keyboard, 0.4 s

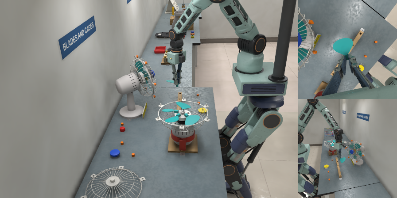R 122 694 1551, -1 100 1, 76 0 65, 11. Base. Camera 863, -3 46 89, 100 6 0

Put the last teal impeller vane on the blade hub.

> a17 r58 s97 e33 x11
